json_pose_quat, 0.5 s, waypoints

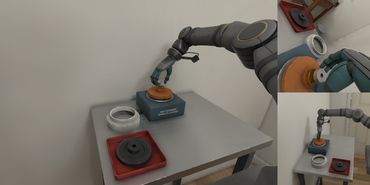R 591 -49 138, 18 3 -98, -15 99 0, 35, tips 12 15 104, 18 63 106, 3 63 105. Base. Camera 25 270 374, 85 -33 -41, -35 -94 2
{"arm": {"position": [0.591, -0.049, 0.138], "rotation": [0.089, -0.075, 0.993, 0.007], "gripper": 0.035, "thumb": [0.012, 0.015, 0.104], "index": [0.018, 0.063, 0.106], "middle": [0.003, 0.063, 0.105]}, "base": [0.000, 0.000, 0.000]}

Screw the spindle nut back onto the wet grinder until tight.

{"arm": {"position": [0.590, -0.048, 0.137], "rotation": [0.096, -0.096, 0.991, 0.008], "gripper": 0.024, "thumb": [0.012, 0.022, 0.104], "index": [0.018, 0.054, 0.105], "middle": [0.003, 0.055, 0.105]}, "base": [0.001, -0.001, 0.000]}
